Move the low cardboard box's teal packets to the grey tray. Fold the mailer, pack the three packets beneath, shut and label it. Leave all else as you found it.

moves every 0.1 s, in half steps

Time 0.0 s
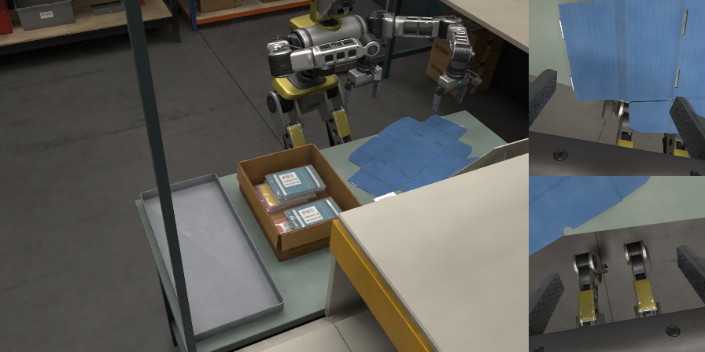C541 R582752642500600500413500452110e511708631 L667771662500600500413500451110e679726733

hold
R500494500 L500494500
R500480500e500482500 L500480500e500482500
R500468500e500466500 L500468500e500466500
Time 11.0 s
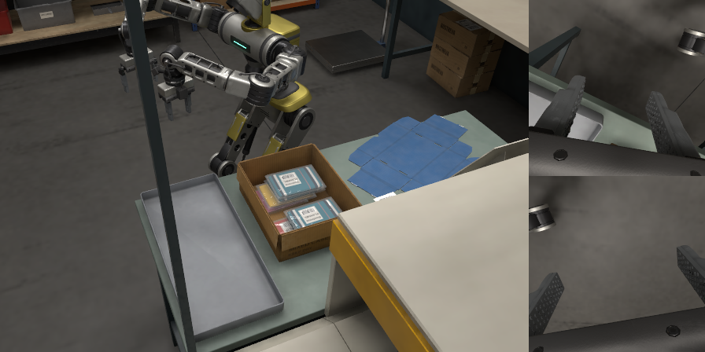C541 R382750665500600500423500437110e382697736 L422750617501600500577500564060e492714599

B523500472
R503498501 L503498501 B514500483
R504498498500498500500 L504498498 B506500494
B502500504
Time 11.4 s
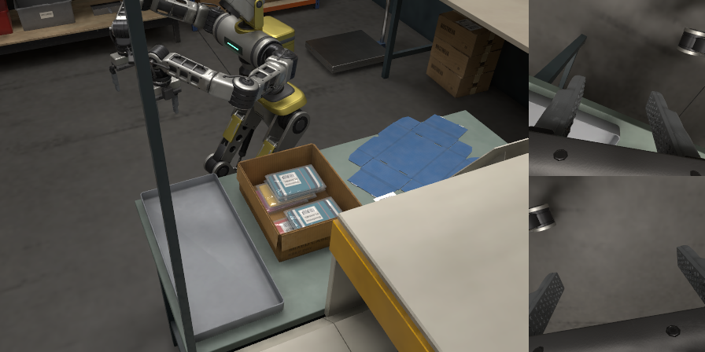C541 R376750666500600500421500439110e378697738 L414750616500600500580500561060e480714595

B503500512
B505500519
B508500527
L502502499 B510500535
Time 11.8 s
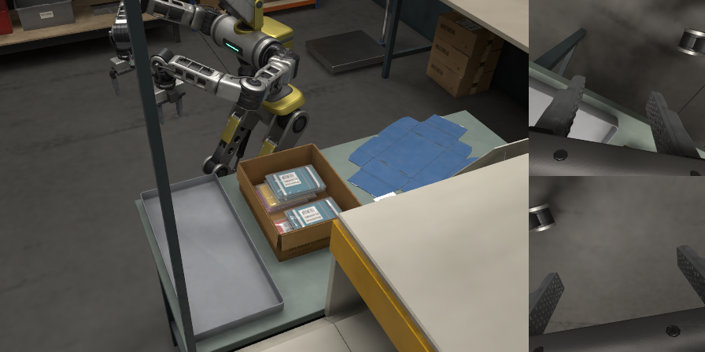C541 R378750657500600500425500434110e375697731 L419750610500600500575500566060e485714594

R501500497 Le506494499 B512501542
B514501548
L502498499 B516501555
B517501561
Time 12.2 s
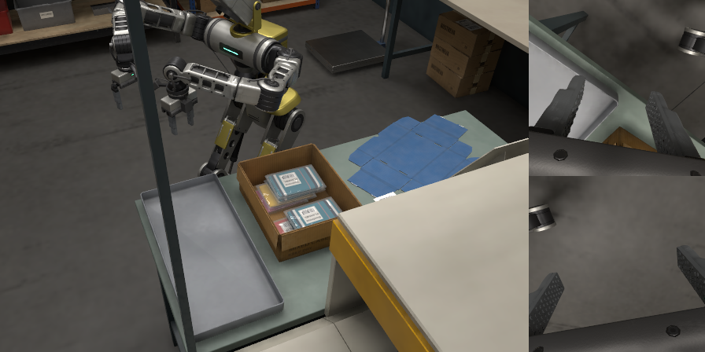C541 R383750635500600500436500423110e370697709 L432750595500600500564500577060e499713590

B518501566
B520501570
B521501574
R501500497 B521501577
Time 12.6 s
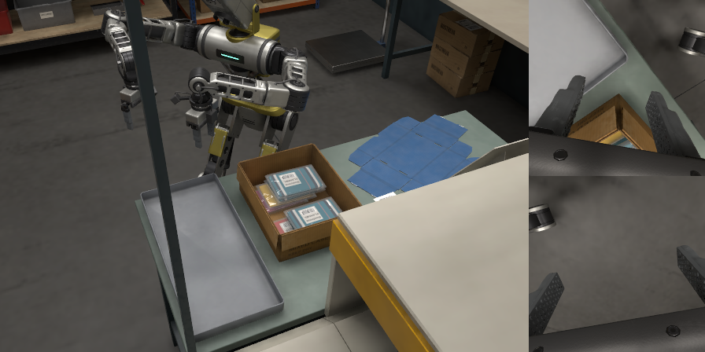C541 R396750608500600500455500411110e367697678 L452750579500600500545500589060e519713589

L502500499 B522502579
B523502580
B523502581
B522502582
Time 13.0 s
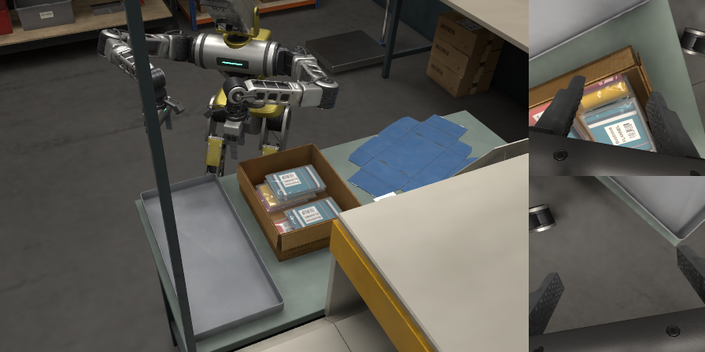C541 R418750581500600500478500402110e372697642 L479750567500600500522500598060e541713593

B522502581
B522501579
B521501576
B520501573
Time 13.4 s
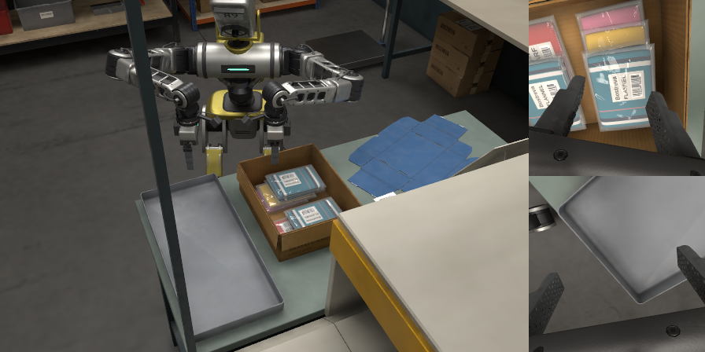C541 R445750561500600500502500400110e386697608 L508750562500600500498500600060e562713603

B519502569
B518501564
R498500501 B517501559
L498500501 B515501554
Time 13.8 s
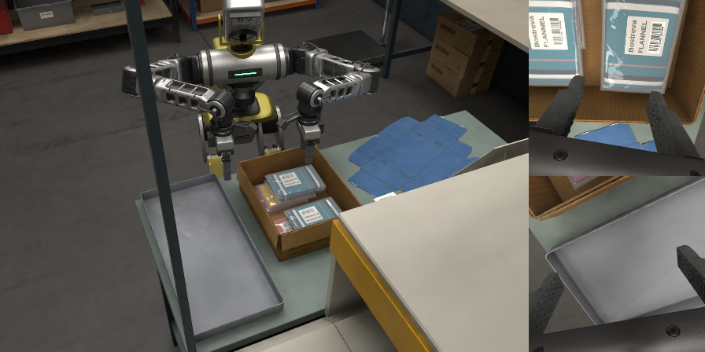C541 R469750550500600500521500402110e403697584 L531750563500600500479500598060e577713614

B513501547
B511500540
L497500499 B509500533
B507500526
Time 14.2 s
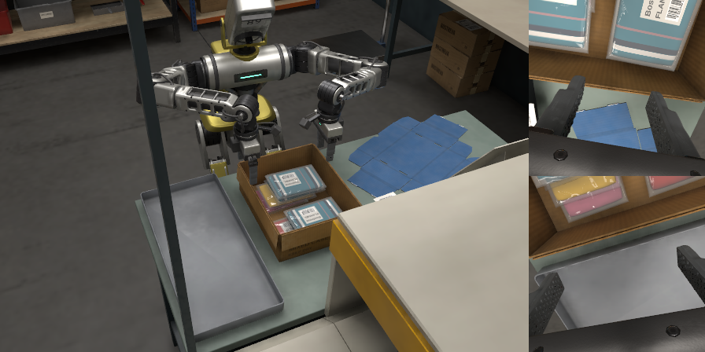C541 R485750546500600500533500406110e416697571 L544750566500600500468500595060e585713622

R498500501 B505500517
B503500509
R497500499
hold
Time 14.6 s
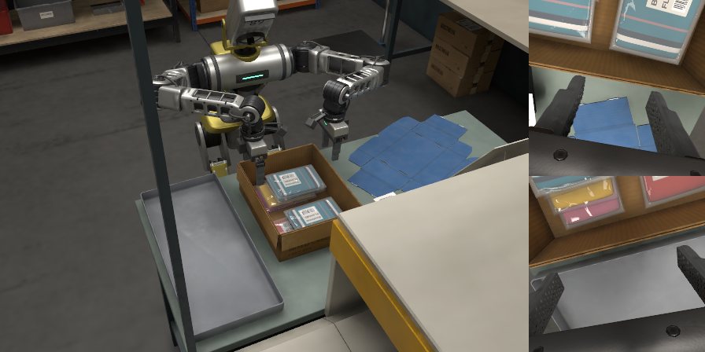C541 R488750545500600500535500406110e420697568 L547750567500600500465500594060e587713624

hold
L499500498
hold
hold
hold
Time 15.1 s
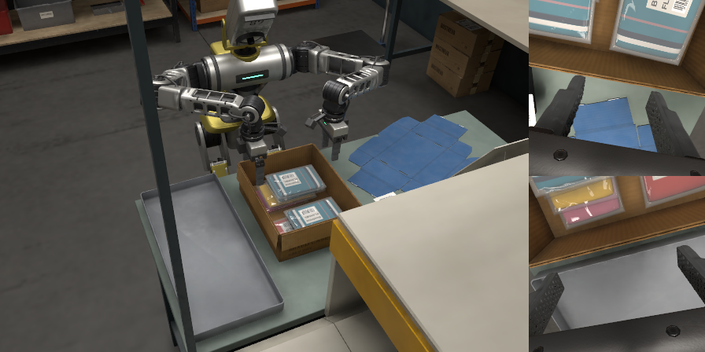C541 R488750545500600500535500406110e420697568 L547750567500600500465500594060e586713624

R507524526498498505460 L472534510500498500500
R512550553496496509460 L442568519500496500500
R511566555497496511460 L432580522
R507572544497496508483 L435580523500496500500
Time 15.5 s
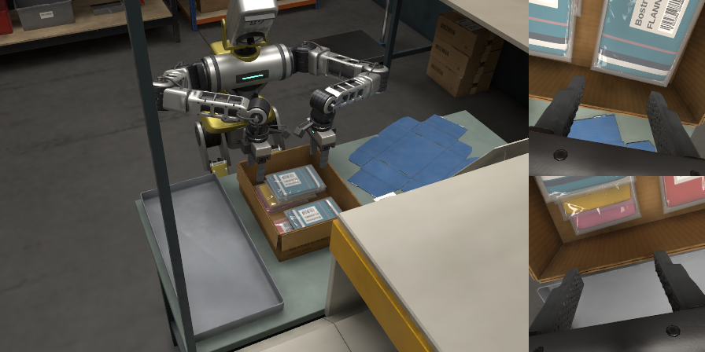C541 R490759553494600498537500407068e422699567 L537762570500600500464500593060e585718622

R501580524498498505500e513522491 L450584517
R497584506e508528489 L470582511
R495584498e503534489 L487566505
R493580499e502536490 L496546502
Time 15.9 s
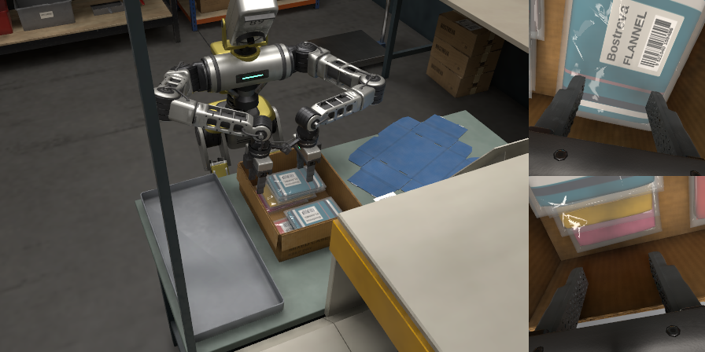C541 R490777556492600497538500407060e424705564 L529779573500600500462500593060e584726620

R495564498e503530492 L500524500
R496544497
R497524499
hold
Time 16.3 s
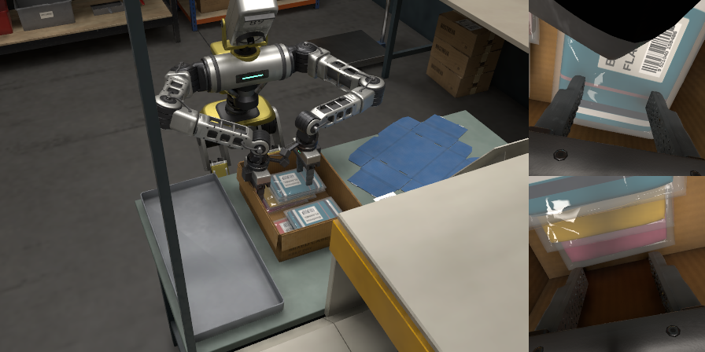C541 R489788556492600497538500407060e425710563 L529781573500600500462500593060e584728620

hold
hold
hold
L486506494
L468506487
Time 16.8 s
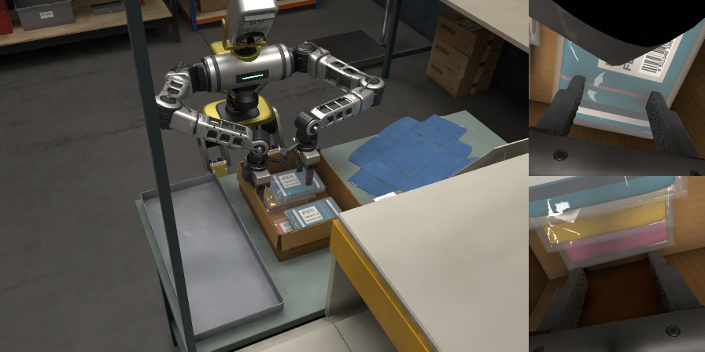C541 R489788556492600497538500407060e425710563 L528781572500600500462500593060e583728619

L463506485
L466506486e473498478
L470506486e474498480
L474506489e478500484
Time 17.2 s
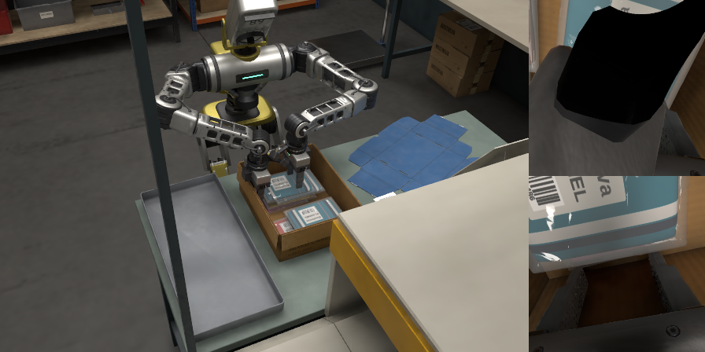C541 R489788556492600497538500407060e425710563 L520781569500600500462500593060e577727614

L486506494e489498492
L500502500
R502500499 L514478506501500497500
L534456514503500494500
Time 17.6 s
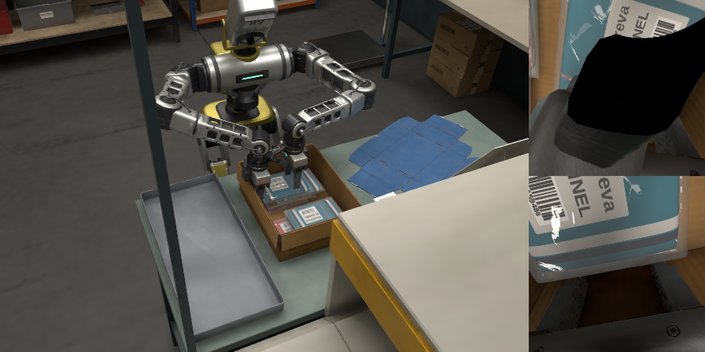C541 R489788556492600497538500407060e425710563 L520780569501600500462500592060e576726614

L557460522503500492500
L575482531503500492500
L583492533503500494500
L577494532503500494500
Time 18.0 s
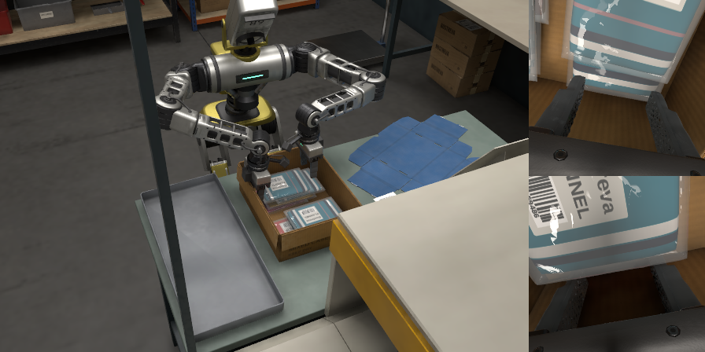C541 R489788556492600497538500407060e425710563 L535774575506600502462500592060e585723621

L547496521
L516498505
hold
hold
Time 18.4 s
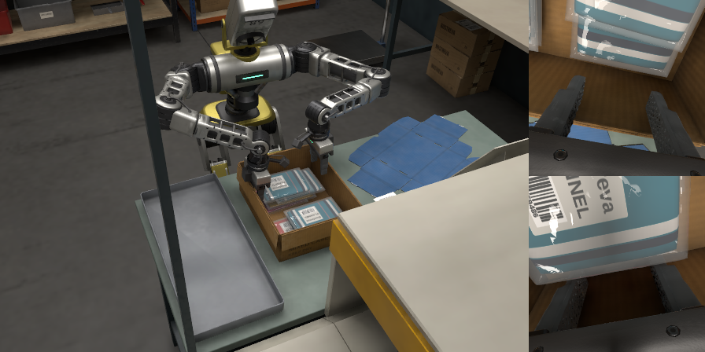C541 R489788556492600497538500407060e425710563 L541773577508600503462500592060e589723625

L487534496496500509500
L477566491493500517500e505534506
L486564494
L495542498
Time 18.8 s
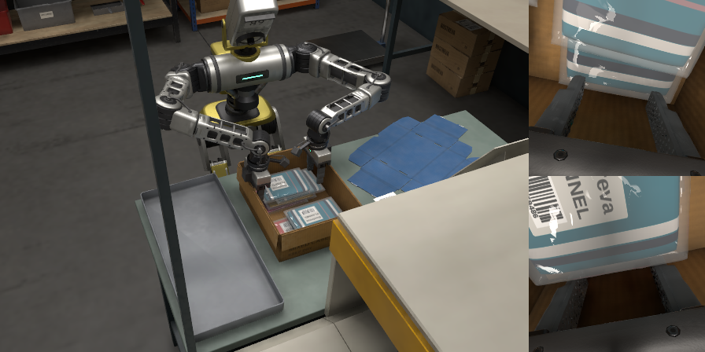C541 R489788556492600497538500407060e425710563 L538783576501600500462500592060e590728626

L489522497498500501500
L483510493
L480504492
L480502492
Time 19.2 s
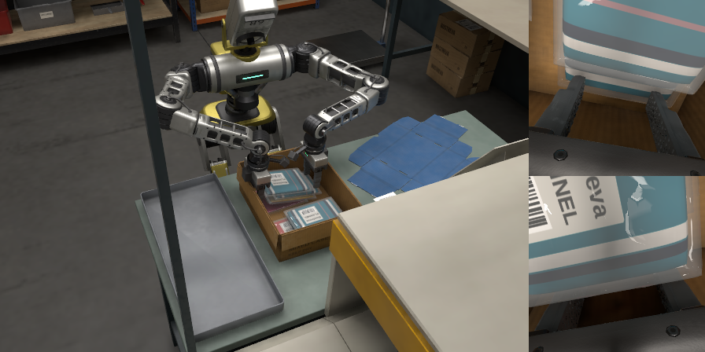C541 R489788556492600497538500407060e425710563 L535786575500600500462501592060e588729624

L488502495
L495498498
L501470502503500496500
L509442504504500491500
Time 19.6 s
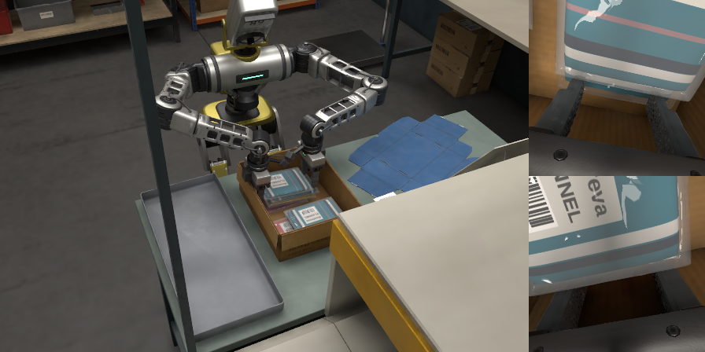C541 R489788556492600497538500407060e425710563 L534784574502600501462500593060e586728623

L531438511504500491500
L546454519504500491500
L535476515503500494500
hold
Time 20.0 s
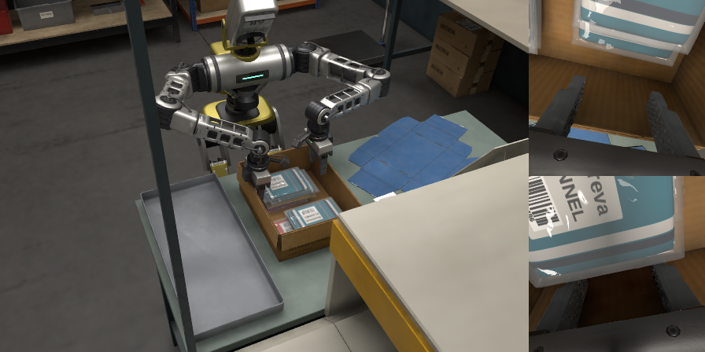C541 R489788556492600497538500407060e425710563 L541773577508600503462500592060e589723625

hold
hold
R512500505
R523500510
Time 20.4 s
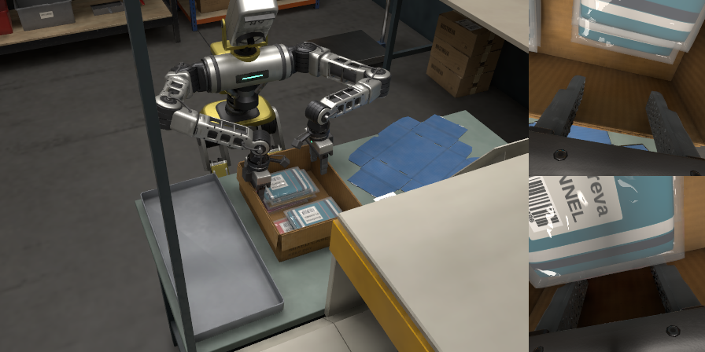C541 R490788556492600497538500407060e426710563 L541773577508600503462500593060e589723625

R518500509
R504500503 L500500491
R494492497 L497502452497500506500
R489478492 L494506411495500512500e471502470
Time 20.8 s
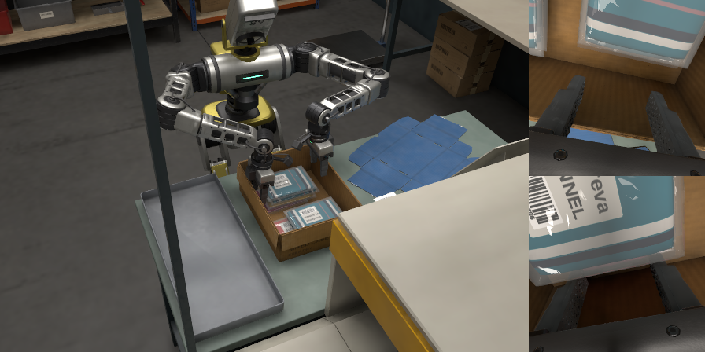C541 R491787557492600497538500407060e427710563 L541773573506600502462500593060e587723623

R495452482 L492508394494500514500
R508436469 L491506392492500515500
R525454444499500503500e533484503 L493508391492500515500
R536484422498500505500e556500500 L493510391492500515500
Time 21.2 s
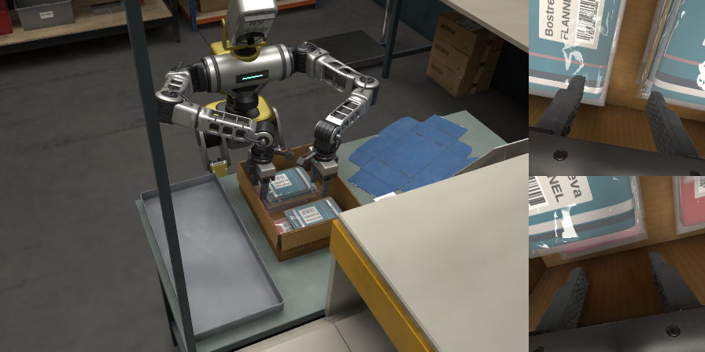C541 R493776550491600497538500407060e429706564 L539775550495600499462499592060e576725614

R540500412497500506500e568514501 L494524406493500513500
R539502410 L495540430494500510500
R538504413497500504500 L498542461
R534508419497500506500 L500538487
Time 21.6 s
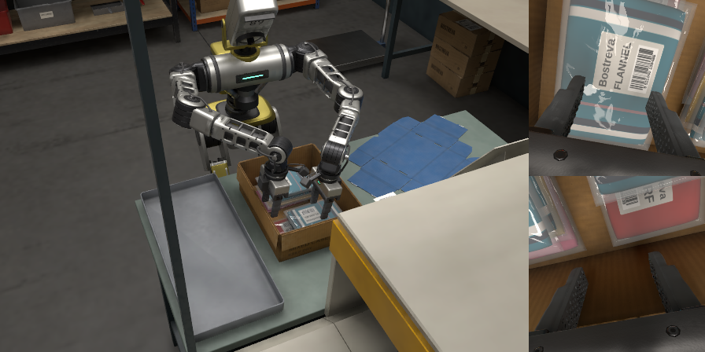C541 R502776530488599496538501407060e444711564 L538782534487599496462499593060e564729607

R522534439 L501526497497500499500
R506566461
R497572477
R494560489
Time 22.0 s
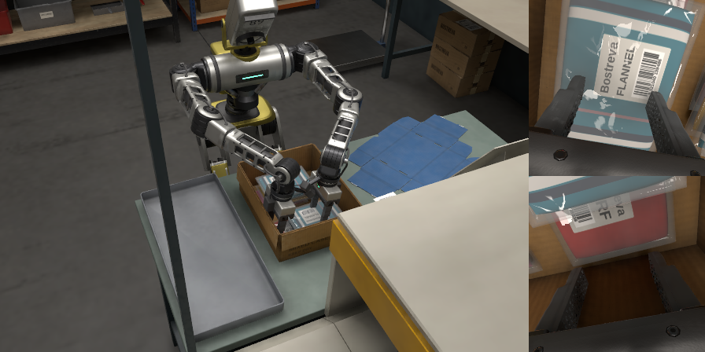C541 R504787521486599495538501407060e455722566 L538784534487599495462500593060e564730607

R496534497
R497514499
hold
hold
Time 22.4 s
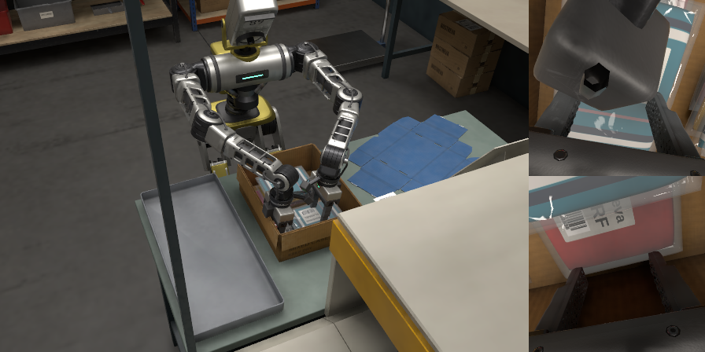C541 R503792520486599494538500407060e454724566 L538784534487599495462500593060e564730607

L484508495
L468508487
L459508483
L463508485
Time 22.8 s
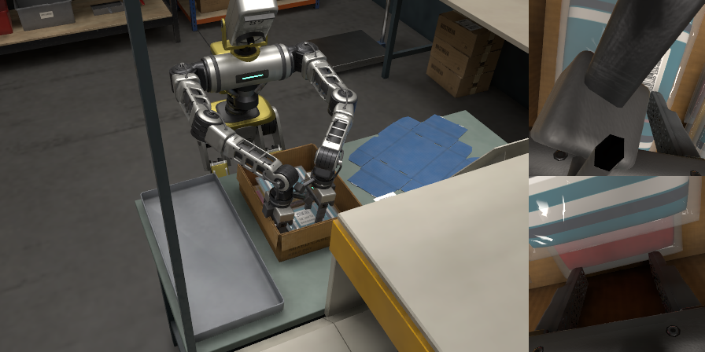C541 R503792520486599494538500407060e454724566 L532784532487599495462500593060e558730604

L467508488
L472508490
L486508494
L499504498501500497500
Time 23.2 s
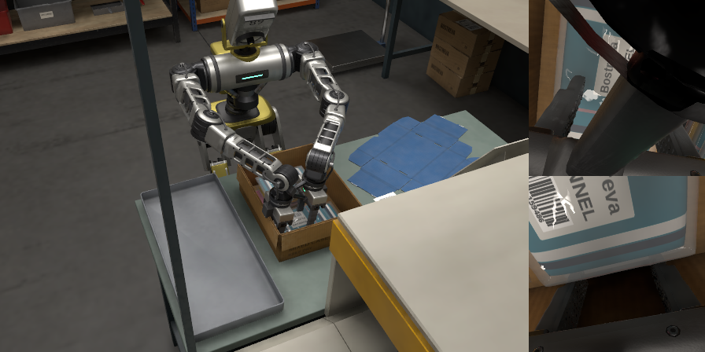C541 R503792520486599494538500407060e454724566 L527784530487599495462500593060e552730603

L520482508503500489500
L546460519508500480500
Re500500500 L574462529509500477500e531468508
L591482536510500477500e546474514
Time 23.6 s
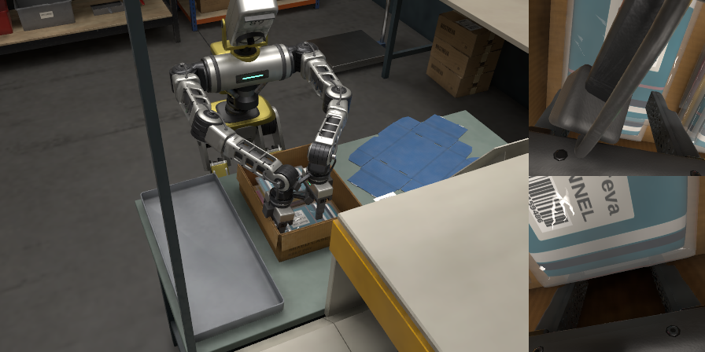C541 R503792520486599494538500407060e454724566 L536779534500600499462500593060e556725603

L599494539510500477500
L593494535509500479500
L557496522507500487500
hold
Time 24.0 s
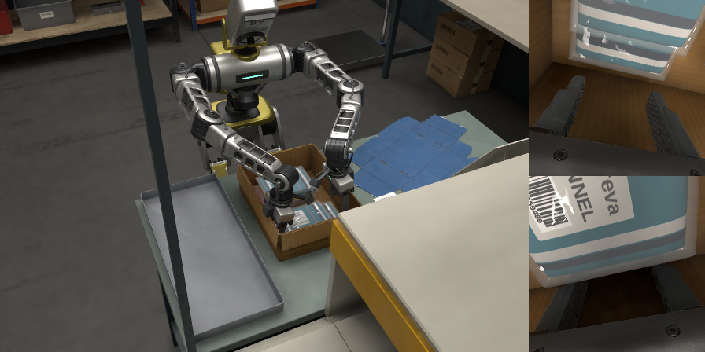C541 R503792520486599494538500407060e454724566 L555777541514599506462500593060e565723607

hold
L498500501
hold
hold
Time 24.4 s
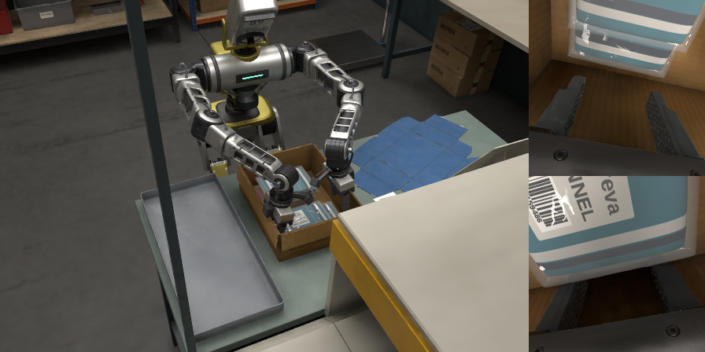C541 R503792520486599494538500407060e454724566 L555777541515599506462500593060e565723607

L494520497495500512500
L490538494491500521500
L491546496492500520500
L492544497494500514500
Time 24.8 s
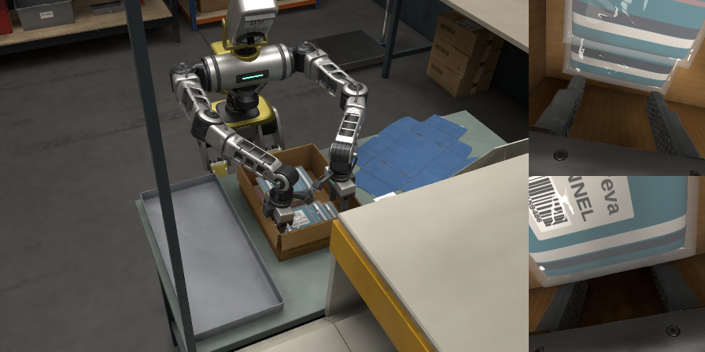C541 R503792520486599494538500407060e454724566 L553784540503600502462500593060e569728609

L497538499
L499530498
L491516496
L481508494
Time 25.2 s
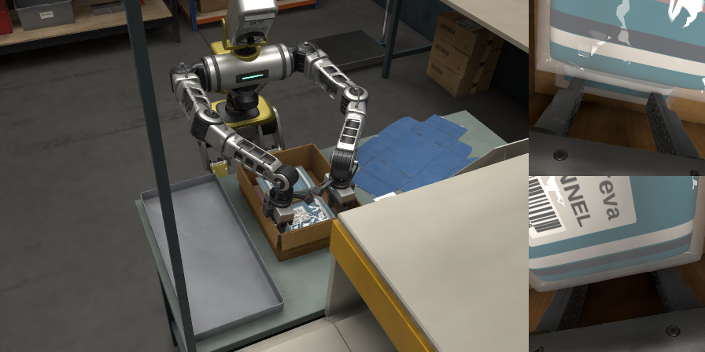C541 R503792520486599494538500407060e454724566 L552790539500600500462500593060e569731609

L480502492
L482500491
L488500495
L495496498
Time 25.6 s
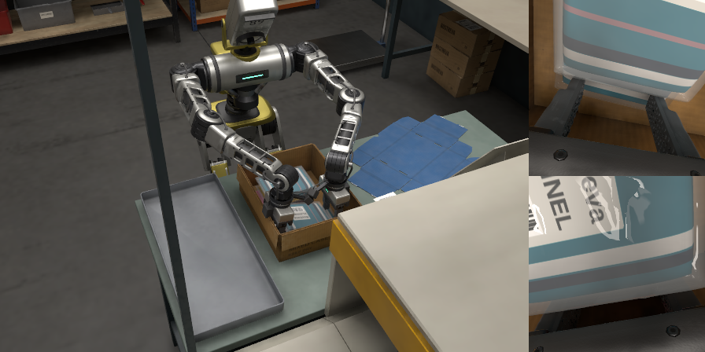C541 R503792520486599494537500407060e454724566 L549790538501600500462500593060e566732608

L500470500503500494500
L505442502506500486500
L523438510506500481500
L542452516507500483500e505462502
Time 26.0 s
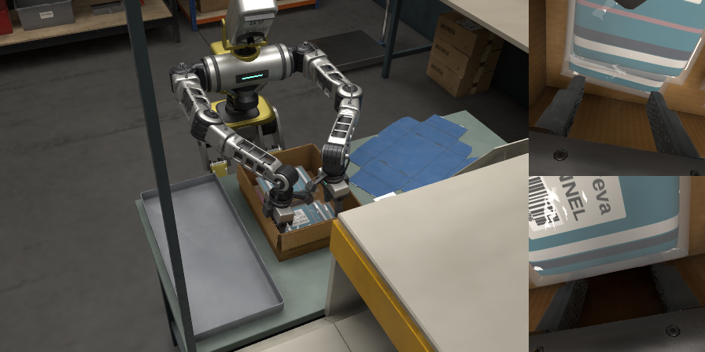C541 R503792520486599494538500407060e454724566 L550781539510599504463500593060e564726607

L533474512505498488500e505474504
Re501494502 L512490505e503496501
Le500500500
hold
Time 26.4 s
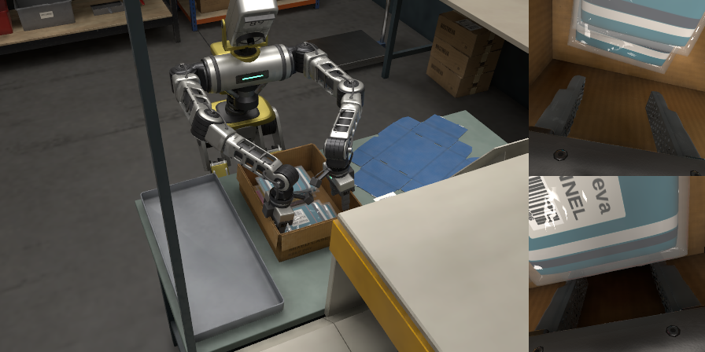C541 R503791520486599494538500407060e455723566 L555777541515599506462500592060e565723607

hold
R501500497 L503536501
L509572504
R501500497 L511572503
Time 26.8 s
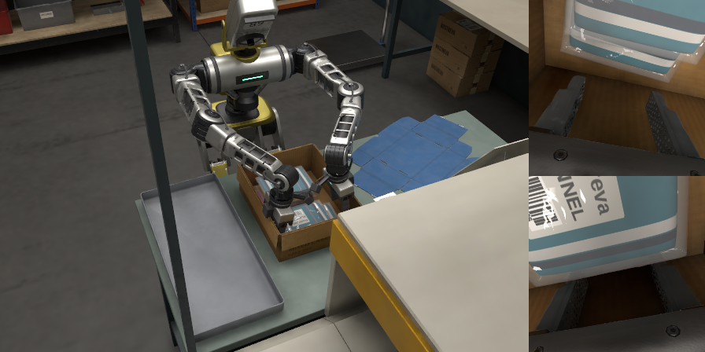C541 R504792520486599494538500407060e455724566 L556785541515599506462500592060e566727608

R502500499 L505548502499502503500
R507502501503498492500 L491526496496500509500
R513502504506498486500 L477510491494498514500
R514502506509500482500 L469502489491500518500
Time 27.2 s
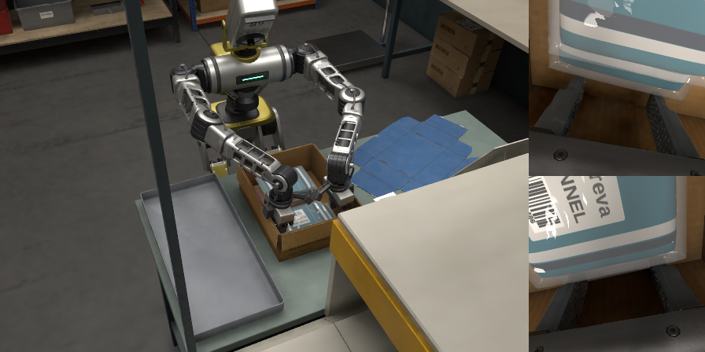C541 R505792520491600496539500408060e454724566 L554792540509600504462500592060e567731608

R514502506508500480500 L472500490492500520500
R516500505508498480500 L477500491492498520500
R516498505508500480500 L483498493492500520500
R514498506506500486500 L486498494494500514500
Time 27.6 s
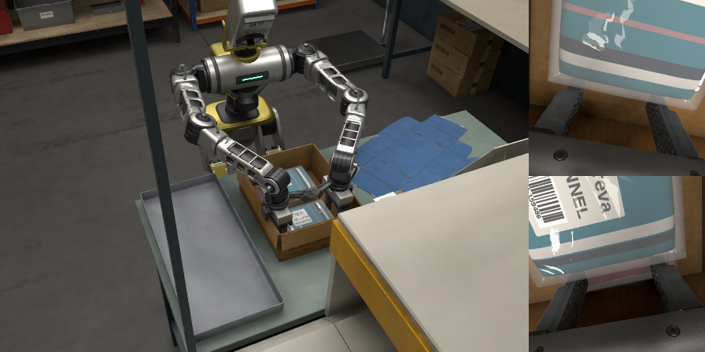C541 R507792521505600502539500408060e449726564 L550792539495600498461500592060e570733610

R513498507 L485496497
R511492508 L487492498
R511480508 L487478498
R513448507 L489446497e501466497
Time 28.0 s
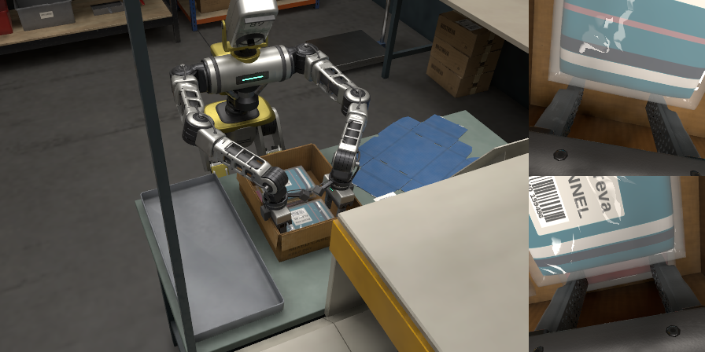C541 R507790521507600503539500408060e447725564 L550790539493600497461500592060e571733610

R512416505e500456504 L489416497
R510402506e505448504 L487402498
R510400506e509446509 L487400498
R510404506 L489404497
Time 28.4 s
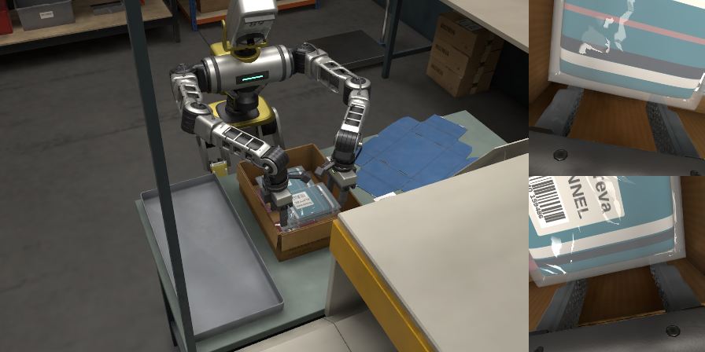C541 R508771521507600503539500408060e448715565 L550771539493600497461500592060e570721610

R510408506 L489408497
R511442508 L487442498
L487478498
R512498505 L489496497
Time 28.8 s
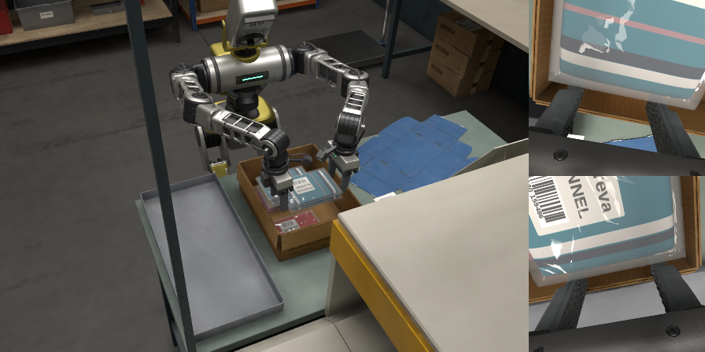C541 R507759521507600503539500408060e449710566 L550759539493600497461500592060e568716610

hold
hold
hold
hold
B500500498
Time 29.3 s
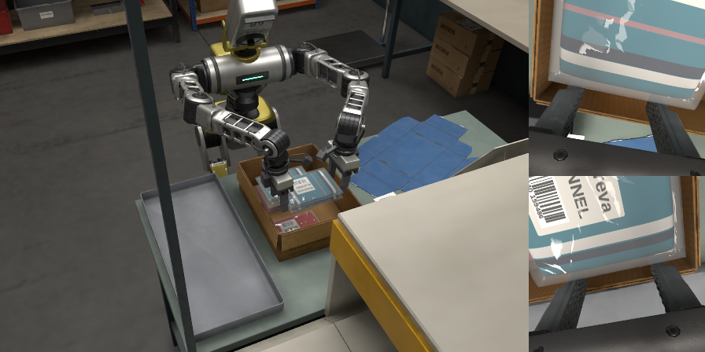C541 R508758521507600503539500408060e449710566 L550758539493600497461500592060e568716610

B500500495
B500500492
B500500490
B500500488
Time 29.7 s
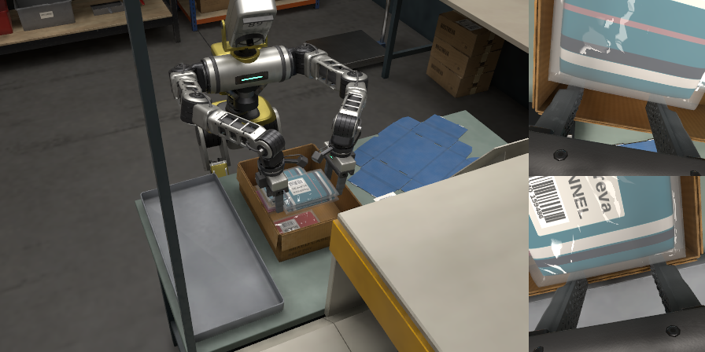C541 R504758520507600503536500407060e447710567 L546758537493600498463500593060e567716608

B500500486
B500500485
B500500484
B500500484
